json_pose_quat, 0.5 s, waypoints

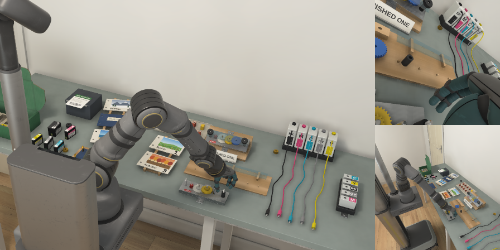R 355 -326 55, 0 0 -100, 79 -62 0, 36, tips 13 16 105, 20 64 106, 6 64 106. Base. Camera -894 -551 1166, 79 24 -56, 33 -94 7
{"arm": {"position": [0.355, -0.326, 0.055], "rotation": [0.002, 0.899, 0.438, 0.001], "gripper": 0.036, "thumb": [0.013, 0.016, 0.105], "index": [0.020, 0.064, 0.106], "middle": [0.006, 0.064, 0.106]}, "base": [0.000, 0.000, 0.000]}

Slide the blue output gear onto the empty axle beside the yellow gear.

{"arm": {"position": [0.461, -0.244, 0.056], "rotation": [-0.002, 0.964, 0.267, -0.003], "gripper": 0.044, "thumb": [0.013, 0.011, 0.105], "index": [0.020, 0.067, 0.106], "middle": [0.005, 0.068, 0.106]}}
